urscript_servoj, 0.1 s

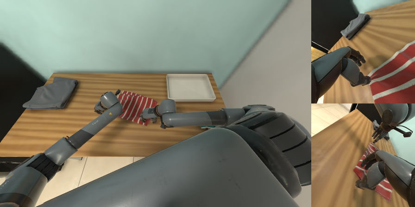R joints 8 58 -59 129 24 -44 17, 374 -84 851, 0 0 -100, 58 81 0, 46, tips 17 15 124, 26 78 125, 6 78 125, -15 78 121. L joints 33 32 -62 92 11 -96 114, 559 157 847, 0 0 -100, -59 -81 0, 46, tips 17 -15 124, 26 -78 124, 6 -78 124, -15 -78 121. Torso joints 746. Base. Head -22 58. Camera 114 -26 1487, 49 -20 -85, -38 -93 0
servoj([0.1455, 1.0133, -1.0259, 2.2466, 0.4204, -0.7605, 0.3000]) # right
rq_move(132) # right
set_thumb([0.017, 0.015, 0.124]) # right
set_index([0.026, 0.078, 0.125]) # right
set_middle([0.006, 0.078, 0.125]) # right
set_ring([-0.015, 0.078, 0.121]) # right
servoj([0.5816, 0.5590, -1.0825, 1.5979, 0.1918, -1.6748, 1.9954]) # left
rq_move(132) # left
set_thumb([0.017, -0.015, 0.124]) # left
set_index([0.026, -0.078, 0.124]) # left
set_middle([0.006, -0.078, 0.124]) # left
set_ring([-0.015, -0.078, 0.121]) # left
set_torso([0.746])
set_base([0.000, 0.000, 0.0000])
set_head([-0.3851, 1.0115])

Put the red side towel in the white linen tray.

servoj([0.1396, 1.0779, -0.9962, 2.3267, 0.4511, -0.7813, 0.3144]) # right
set_thumb([0.017, 0.014, 0.124]) # right
set_middle([0.006, 0.079, 0.125]) # right
servoj([0.5924, 0.5845, -1.0471, 1.6491, 0.2129, -1.7168, 1.9654]) # left
set_thumb([0.017, -0.016, 0.124]) # left
set_base([0.000, 0.000, 0.0004])
set_head([-0.3833, 1.0113])
